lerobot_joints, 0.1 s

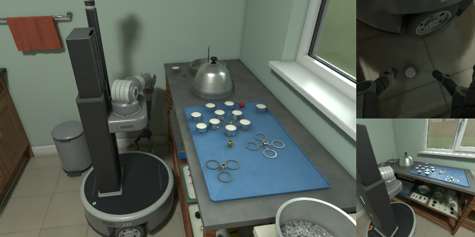R joints -69 99 14 69 -35 41 -76, 112 414 168, -13 -32 -94, -92 38 0, 80, tips 0 -52 176, 30 125 156, 0 50 178, -30 125 156. Torso joints 506. Base. Camera 178 -1257 1508, 11 84 -54, 99 -14 -2
{"j1.pos": -69.0, "j2.pos": 99.1, "j3.pos": 14.4, "j4.pos": 68.6, "j5.pos": -34.6, "j6.pos": 40.7, "j7.pos": -76.1, "grip.pos": 52, "thumb_x.pos": 0.0, "thumb_y.pos": -52.4, "thumb_z.pos": 175.7, "index_x.pos": 30.3, "index_y.pos": 124.9, "index_z.pos": 156.5, "middle_x.pos": 0.0, "middle_y.pos": 50.4, "middle_z.pos": 177.7, "ring_x.pos": -30.3, "ring_y.pos": 125.1, "ring_z.pos": 156.5, "t1.pos": 506.5, "forward.pos": 0.0, "left.pos": 0.0, "turn_left.pos": 0.0}

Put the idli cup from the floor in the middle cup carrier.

{"j1.pos": -69.0, "j2.pos": 98.4, "j3.pos": 14.4, "j4.pos": 69.5, "j5.pos": -34.6, "j6.pos": 40.5, "j7.pos": -75.9, "grip.pos": 52, "thumb_x.pos": 0.0, "thumb_y.pos": -52.9, "thumb_z.pos": 175.7, "index_x.pos": 30.3, "index_y.pos": 125.6, "index_z.pos": 155.8, "middle_x.pos": 0.0, "middle_y.pos": 50.7, "middle_z.pos": 177.7, "ring_x.pos": -30.3, "ring_y.pos": 125.3, "ring_z.pos": 157.0, "t1.pos": 485.0, "forward.pos": 0.0, "left.pos": 0.0, "turn_left.pos": 0.0}
